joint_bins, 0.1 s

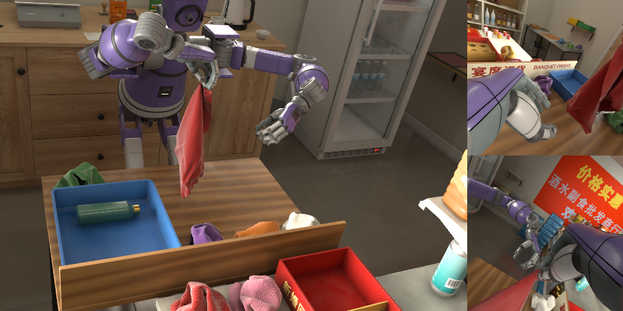R joints 137 26 -61 53 129 -90 -47, 570 -59 408, 0 37 -93, -1 93 37, 0, tips 13 43 125, 22 51 126, 4 47 126, -12 47 122. L joints 123 64 -84 94 132 -49 15, 551 149 230, -26 -74 -62, -94 34 -1, 29, tips 15 -25 124, 21 -69 125, 4 -69 125, -12 -69 121. Torso joints 338. Base. Camera 1686 -533 927, -75 40 -52, 38 91 16

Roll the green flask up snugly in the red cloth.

127 133 127 138 124 136 137 0 128 128 128 128 128 128 128 128 128 128 128 128 126 129 128 130 128 132 127 77 128 128 128 128 128 128 128 128 128 128 128 128 128 128 128 128
